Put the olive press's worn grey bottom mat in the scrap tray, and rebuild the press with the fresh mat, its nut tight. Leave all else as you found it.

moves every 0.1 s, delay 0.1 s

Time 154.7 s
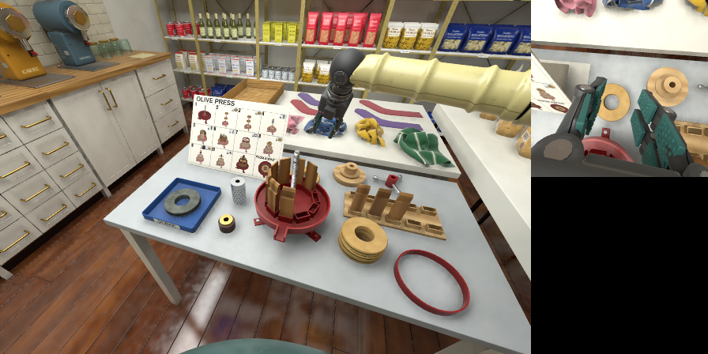C540 R551588421501590544587520456046e640537316 E511540

R499553499e501522507
R499553499500500499500e501523507
R500554499e500523507
R499551499499499499500e499522507
R499540499e498517506
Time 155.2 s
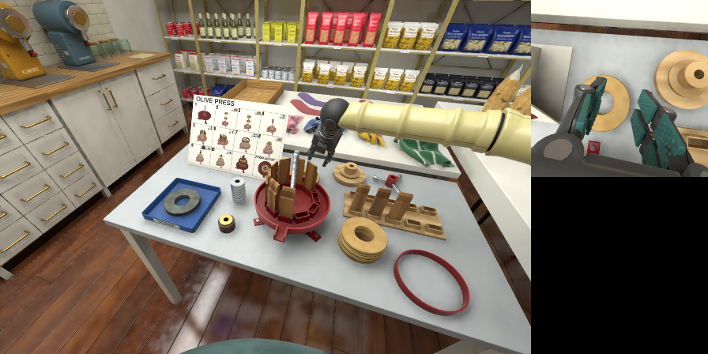C540 R551618421503590543588518456046e640549320 E511540

R500528499e499513504
R500515499e501508501
Re501504500
hold
hold
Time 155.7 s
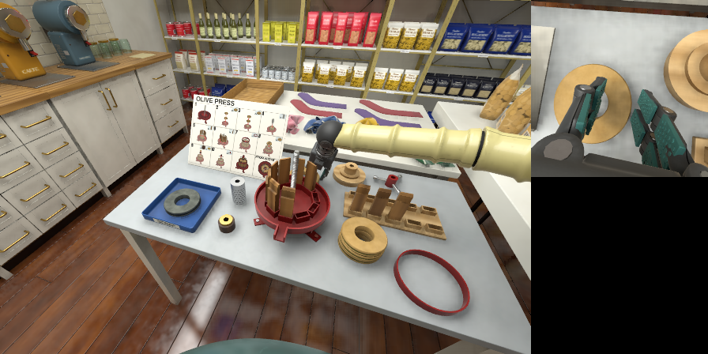C540 R551628421503591542588518456046e640553321 E511540

hold
hold
R501507500
R501513500500501500500
R501515500
R500512500
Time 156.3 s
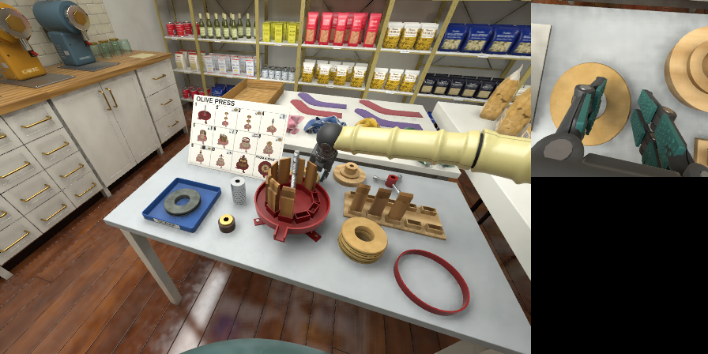C540 R551632421503591542588518456046e640555321 E511540

R499507499
hold
R500500500
R500500500500500500460
R500500500500500500460
